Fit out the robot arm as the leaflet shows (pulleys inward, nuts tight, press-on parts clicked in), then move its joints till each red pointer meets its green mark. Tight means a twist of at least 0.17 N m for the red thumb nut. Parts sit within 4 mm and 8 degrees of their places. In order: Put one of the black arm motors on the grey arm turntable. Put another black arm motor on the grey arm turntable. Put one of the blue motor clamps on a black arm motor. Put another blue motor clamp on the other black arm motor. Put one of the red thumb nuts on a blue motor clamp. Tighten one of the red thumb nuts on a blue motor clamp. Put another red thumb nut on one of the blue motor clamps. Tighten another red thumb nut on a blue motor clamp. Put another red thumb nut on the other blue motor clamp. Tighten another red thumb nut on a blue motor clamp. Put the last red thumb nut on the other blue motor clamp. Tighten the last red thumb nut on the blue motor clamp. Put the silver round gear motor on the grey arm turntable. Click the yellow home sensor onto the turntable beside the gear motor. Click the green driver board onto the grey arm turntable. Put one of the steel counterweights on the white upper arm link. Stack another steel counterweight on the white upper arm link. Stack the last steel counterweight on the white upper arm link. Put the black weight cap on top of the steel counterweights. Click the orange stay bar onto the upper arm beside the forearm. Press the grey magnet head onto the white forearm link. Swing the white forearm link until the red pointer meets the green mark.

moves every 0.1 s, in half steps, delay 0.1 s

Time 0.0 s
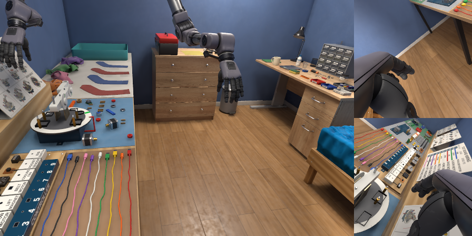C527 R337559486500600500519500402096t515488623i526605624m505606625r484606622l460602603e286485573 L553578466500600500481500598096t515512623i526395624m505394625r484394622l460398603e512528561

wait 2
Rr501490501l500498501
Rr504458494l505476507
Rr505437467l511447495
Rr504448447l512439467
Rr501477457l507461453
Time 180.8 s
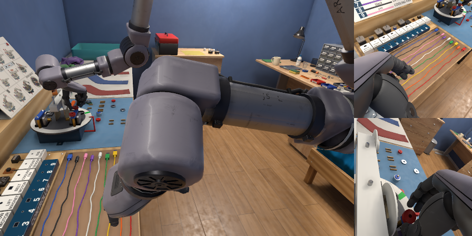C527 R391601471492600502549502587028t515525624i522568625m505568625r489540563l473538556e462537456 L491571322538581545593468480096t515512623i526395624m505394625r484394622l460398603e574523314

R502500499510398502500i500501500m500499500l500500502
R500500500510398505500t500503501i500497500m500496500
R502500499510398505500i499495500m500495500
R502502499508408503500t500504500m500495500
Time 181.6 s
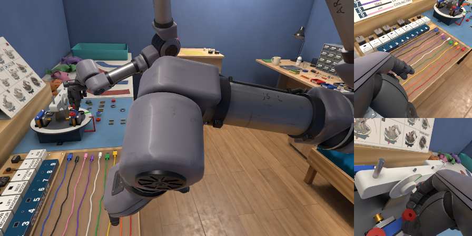C527 R391602471487599502435490576019t515529625i522564625m505563625r489540566l473538559e490533472 L491571322538581545593468481096t515512623i526395624m505394625r484394622l460398603e574523314

R498502501490592498500t502517494l500500497
R498502501490598498500i499492497r500500497
R498500501490602498500t503518494i499491497m500492497r500500497l500500498
R500500503492602497500t503520493i499491497m500492497l500500498
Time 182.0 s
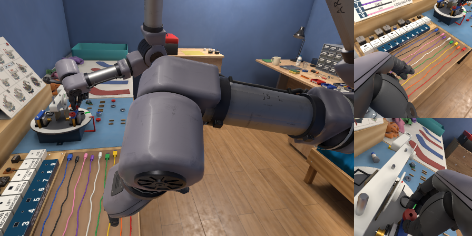C527 R391602471489599501498498600016t514531624i522562625m505562624r489540562l473538556e478538461 L491571322538581545593468481096t515512623i526395624m505394625r484394622l460398603e574523314

R500500503490602495500t503519493r500500498
R500500503492592497500t501509498i500497499m500497499r500501500
R500500503492580497500t500499500i500501500m500501500r500500501l500500501
R501496502496530498500
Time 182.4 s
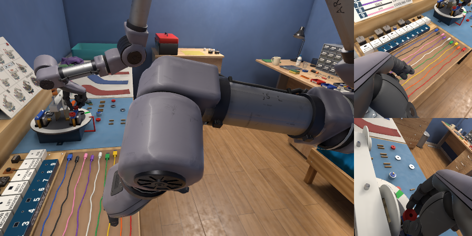C527 R391602471492600501564504576017t514530624i522562624m505562624r489541560l473538555e459536456 L491571322538581545593468481096t515512623i526395624m505394625r484394622l460398603e574523314

R500494500503470500500i500502500m500501500
R502498499506430500500t500500499m500501500
R500498500508410501500t500499500i500502500m500502500
R503500500511400504500t500498500i500502500m500503500
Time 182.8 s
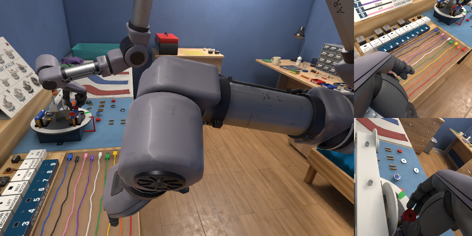C527 R391601471492600501542502591021t515528624i522564624m505564624r489540561l473538556e462537456 L491571322538581545593468481096t515512623i526395624m505394625r484394622l460398603e574523314

R502502499511398504500i500503501m500501501r500500505l500500504
R500500500511400504500i500498501m500497501
R500498500511398504500r500500504
R503502500508406503500i500495500m500496500
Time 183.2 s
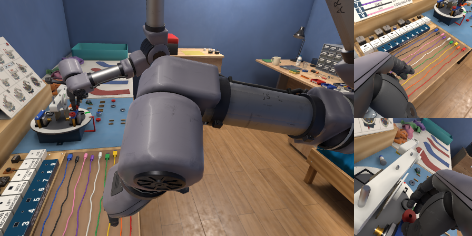C527 R391602471489599502468494595023t515526624i522565625m505564625r489540565l473538559e480537462 L491571322538581545593468480096t515512623i526395624m505394625r484394622l460398603e574523314

R502506499505420503500t501505499i500499499m500499499
R500504497501470502500t501513497i500495498m500496498r500500498l500500498
R500502497496528501500t502522494i499490497m500492496r500500497
R499502498493570501500t502523492i499487496m500490496l500500497
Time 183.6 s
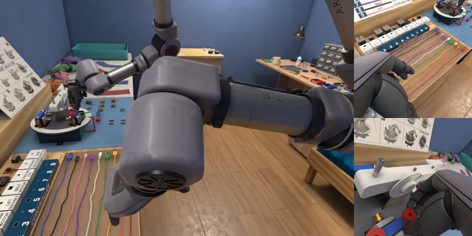C527 R391602471488599502436491576017t515530623i522564625m505561624r489540565l473538559e490533472 L491571322538581545593468480096t515512623i526395624m505394625r484394622l460398603e574523314

R497500500492590499500t504521493r500500497
R497500500490600498500t505522493i499487496m500490496r500500497l500500498
R497500503490602498500t505521493i499488496l500500498
R497500503489604496500t505520493i499489497m500492497r500500497l500500498
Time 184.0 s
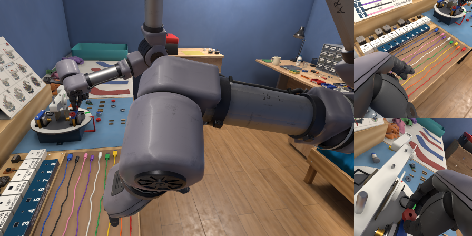C527 R391602471489599502488497599015t513531624i522563625m505560624r489540562l473538556e478538460 L491571322538581545593468481096t515512623i526395624m505394625r484394622l460398603e574523314

R498500501489602496500t504518494i499491497m500493497l500500498
R498500501492594497500t502508498i500496499m500497499r500500499l500500499
R497500503492580497500t499500500i500501500m500501500r500500502l500500501
R498498501496532498500t500500499
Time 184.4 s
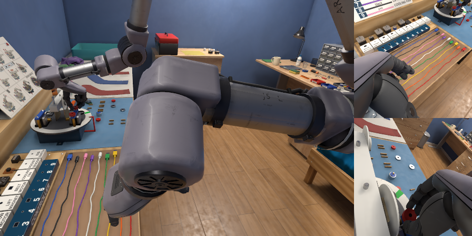C527 R391602471492600501564504577017t513530624i522563625m505560624r489540559l473538554e460537456 L491571322538581545593468481096t515512623i526395624m505394625r484394622l460398603e574523314

R498494501503472500500t501500500i500501500m500501500
R500496500507430502500t501500500i500501500
R498498501510410502500t500499500i500502500m500502500
R500500500511400501500t500496500i500504500m500504500
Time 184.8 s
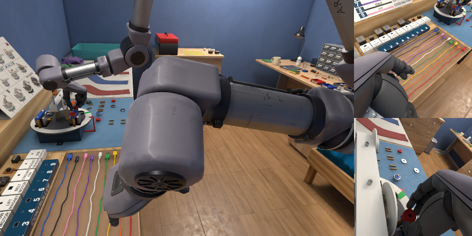C527 R391602471491600501541502591020t513528624i522565625m505562624r489540561l473538555e462537456 L491571322538581545593468481096t515512623i526395624m505394625r484394622l460398603e574523314

R500500500510400502500t502499500i500501500m500503501r500500505l500500504
R502500499508400503500i500496500
R503500500510402505500t501500500i500496500m500501500r500500504
R503502500510408505500i500496500m500501500l500500501
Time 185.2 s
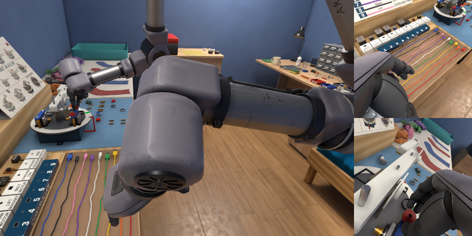C527 R391602471489599502466495594024t515526624i522565625m505565625r489540565l473538559e480537462 L491571322538581545593468480096t515512623i526395624m505394625r484394622l460398603e574523314

R502506499507422502500t500507499i500498499m500497499
R502506499501470502500t501517496i500494498m500492498r500500497l500500498
R500504500494530502500t502525492i499490496m500488495
R498502501490572501500t502518494i499491497m500492497r500500497l500500497
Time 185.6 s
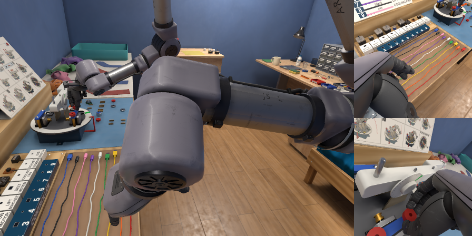C527 R391602471487599502435490575018t515530624i522563625m505563624r489540564l473538558e490533471 L491571322538581545593468481096t515512623i526395624m505394625r484394622l460398603e574523314

R497500503490592498500t502516495i499492497m500493497r500500497
R498500501490600498500t503518494i499492498m500492497l500500498
R500500503490602498500t503521492i499491497m500491496r500500497l500500498
R500502503489602496500t503522492r500500497l500500498
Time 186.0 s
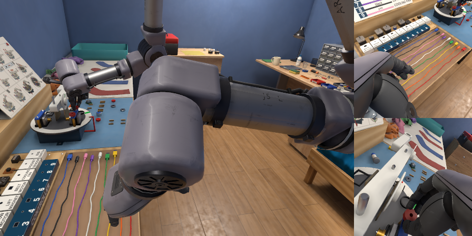C527 R391602471488599502488497599017t514530624i522562624m505562624r489540561l473538556e478538460 L491571322538581545593468481096t515512623i526395624m505394625r484394622l460398603e574523314

R500500503490604495500t503521493i499490497m500490497l500500498
R501500502490592495500t501510498i500496499m500496499r500501500l500501500
R501500502492580497500t501500500i500501500m500501500r500500502l500500501
R501500502495554497500
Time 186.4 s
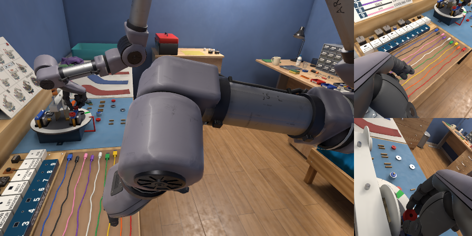C527 R391602471492600501564504577017t514529624i522562624m505562624r488541559l473538554e460536456 L491571322538581545593468481096t515512623i526395624m505394625r484394622l460398603e574523314

R501500502497522497500t501500499i500502500m500501500
Ri500502500m500501500
R500500500t500499499i500503500m500502500
Rt500499500m500503500
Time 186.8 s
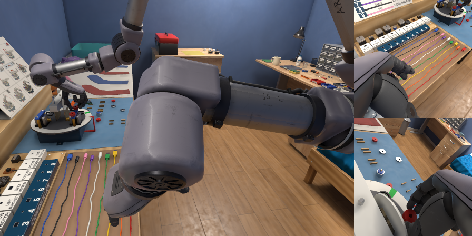C527 R391602471493600501576505565021t514527624i522563624m505563624r489540561l473538555e454535457 L491571322538581545593468481096t515512623i526395624m505394625r484394622l460398603e574523314

R500498500501480502500
R500494500504450502500
R502496499507424502500t500499501i500501501m500502501r500500502l500500502
R500500497510408502500i500502501r500500504l500500503
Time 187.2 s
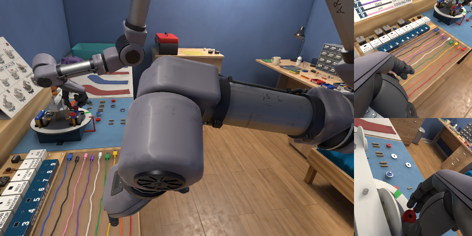C527 R391601471492600501557504582025t514526624i522566624m505566624r489540561l473538555e458536456 L491571322538581545593468480096t515512623i526395624m505394625r484394622l460398603e574523314

R502502499511400504500t501499500i500502501m500502501r500500504l500500503
R502500499511400504500t501501500i500501500r500500504l500500503
R502500499511400504500t501505500i500497500m500497500
R502500499511400504500t500505500i500495500m500496500
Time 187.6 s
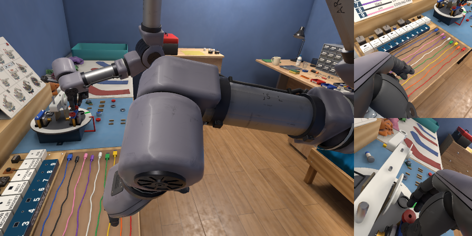C527 R391601471490599502485496599027t515526624i522568625m505568625r489540566l473538559e476538460 L491571322538581545593468480096t515512623i526395624m505394625r484394622l460398603e574523314

R503502500508408503500t500505500m500496500
R501506502505420503500t500499500i500496500m500496500
R500506500501470502500t500507498i500497499m500498499r500500499l500500499
R500502500496532501500t501517495i500494498m500495498r500500497l500500497
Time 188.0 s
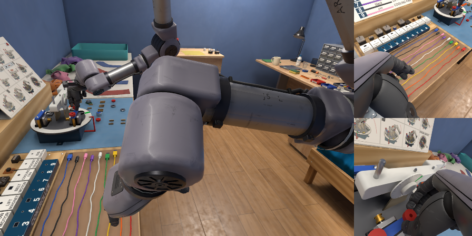C527 R391602471487599502431490572020t516528625i522563625m505563625r489540566l473538560e490533472 L491571322538581545593468480096t515512623i526395624m505394625r484394622l460398603e574523314

R499502498492572499500t502525491i499491497m500492496
R498500501492592499500i499491497m500491496r500500497
R497500503490600498500i499489497m500489496r500500497l500500498
R498500504490600498500t503522492m500490496l500500498
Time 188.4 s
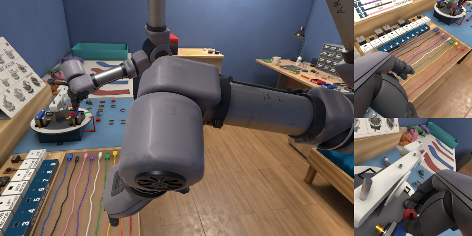C527 R391602470488599502480496598016t515532624i522563625m505563624r489540563l473538557e482537463 L491571321538581545593468481096t515512623i526395624m505394625r484394622l460398603e574523314

R500500503490602498500t503521493i499490497r500500497l500500498
R500500503489602496500t503519493i499493497m500493497l500500498
R500500503490592495500t501509498i500497499m500497499r500500499l500500499
R500500503492578497500t500501500i500501500m500500501r500500502l500500501
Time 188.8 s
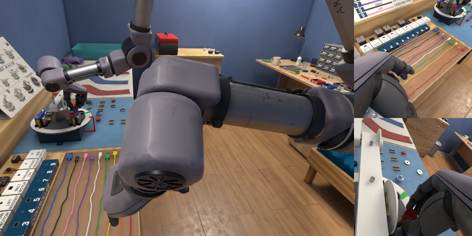C527 R391602471491600501545503589016t514531624i522561625m505562624r489540560l473538554e463537456 L491571322538581545593468481096t515512623i526395624m505394625r484394622l460398603e574523314

R501496502496530498500t500500499m500501501r500500502
R500494500503472500500t501500499i500501500m500501500
R502498499508430501500i500501500m500501499
R502500499508408501500t500499500i500502500m500502499
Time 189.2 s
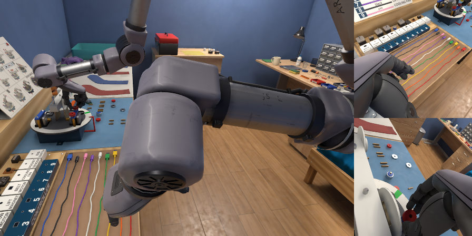C527 R391602471492600501557503582020t515528624i522563625m505564625r489540561l473538555e458536456 L491571322538581545593468481096t515512623i526395624m505394625r484394622l460398603e574523314

R502500499510400502500t499497500i500504500m500504500
R503500500511398504500i500501500m500501501r500500505l500500504
R502500499511398504500t500499500i500497500m500497501
R502500499511398504500t501500501i500497501m500497501
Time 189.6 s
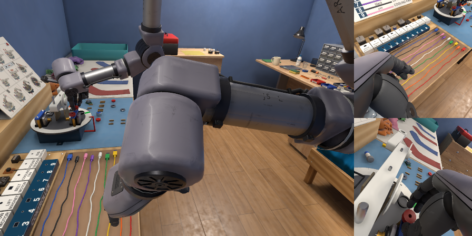C527 R391602471490599502487496599025t514526624i522566625m505566625r489540564l473538557e476538460 L491571322538581545593468480096t515512623i526395624m505394625r484394622l460398603e574523314

R502502499508406503500i500497500m500496500r500500501
R500504500507422502500t501507499m500498499r500500499
R500504500501468502500t501517495i499493497m500494497r500500497l500500498
R500502500496528501500t502525491i499489496m500491495
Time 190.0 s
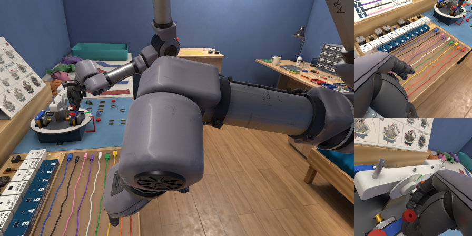C527 R391602471488599502432490572019t515528624i522564625m505562625r489540566l473538559e489533471 L491571322538581546593468480096t515512623i526395624m505394625r484394622l460398603e574523314

R499502498493570501500i499489496r500500497l500500497
R497500500490590501500i499487496m500491496r500500497
R497500500489600499500t504522493l500500498
R497500503489602496500m500491497r500500497l500500498
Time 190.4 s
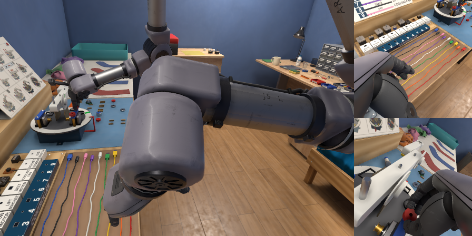C527 R391602471488599502480496598016t513531623i522563625m505561623r489540562l473538556e482537463 L491571322538581545593468481096t515512623i526395624m505394625r484394622l460398603e574523314

R498500501490600495500i499489496l500500498
R498500501490602495500t505519494i499490497m500493498r500500498l500500498
R498500501492594497500t502509498i500496499m500497499r500501500l500501500
R498500501493580498500t499500500i500501500m500500499r500500501l500500501
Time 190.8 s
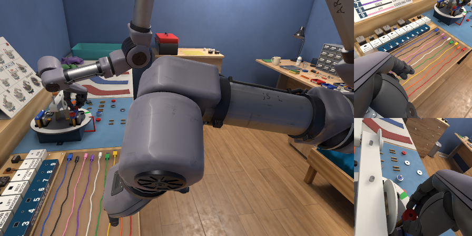C527 R391602471491600502544502590016t513530624i522562625m505560624r489540559l473538554e463537456 L491571322538581545593468481096t515512623i526395624m505394625r484394622l460398603e574523314

R498498501496530498500m500501500r500500502
R498494501502470499500t500500499i500501500m500501500
R500496500506430500500i500501500m500501500
R500498500510410502500t501499500i500502500m500502500
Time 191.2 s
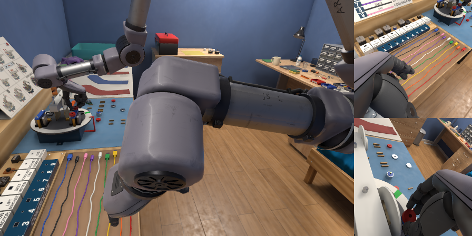C527 R391602471493600501557503582020t513528624i522564625m505562624r489541561l473538555e458536456 L491571322538581545593468481096t515512623i526395624m505394625r484394622l460398603e574523314

R500500500511400504500t500497500i500504500m500504500
R502500499510400502500t502498500i500501500m500503501r500499505l500500505
R502500499510398502500t502500500i500497500m500498501
R502502499510398505500t502500500i500497500m500497501r500500504
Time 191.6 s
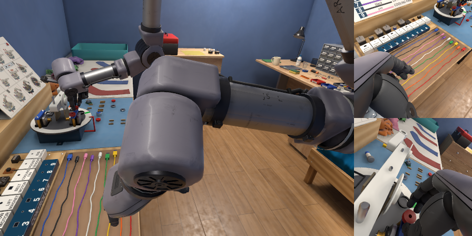C527 R391602471490599502486496599025t514526624i522567625m505566625r489540564l473538557e475538459 L491571322538581545593468480096t515512623i526395624m505394625r484394622l460398603e574523314

R503504500508408503500i500497500m500496500l500500501
R503504500505424503500t500505499i500499500m500499499
R499504498500472503500t501515497i500495499m500495498r500500498l500500498
R500504500496530501500t502523493i499490497m500491496r500500497
